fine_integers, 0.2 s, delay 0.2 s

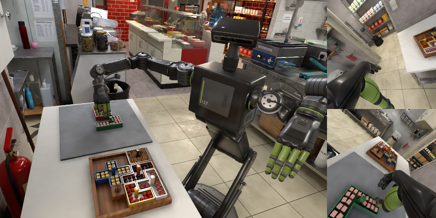R 386 -455 113, 1 2 -100, 39 92 2, 29, tips 15 25 124, 24 69 125, 6 69 125, -10 40 66, -21 39 60. L 343 361 305, 0 0 -100, -100 0 0, 96, tips 15 12 123, 21 -106 124, 4 -106 125, -13 -107 122, -28 -104 102. Base. Camera 909 440 684, -65 -60 -46, -70 71 7
38605,-45538,11319,6182,30766,343,2947,1515,2468,12407,2363,6924,12492,648,6906,12515,-1022,4049,6582,-2105,3887,5975,34341,36135,30508,22201,-22200,5,9600,1503,1196,12310,2111,-10563,12424,400,-10617,12531,-1256,-10692,12153,-2816,-10435,10223,0,0,0

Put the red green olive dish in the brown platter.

34177,-56775,10806,5702,30888,172,2950,1512,2429,12404,2394,6971,12498,650,6914,12517,-1028,4049,6508,-2070,3891,5994,34261,36138,30533,22207,-22203,-1,9600,1502,1195,12310,2112,-10563,12425,400,-10616,12531,-1256,-10692,12153,-2816,-10435,10224,-7,8,1
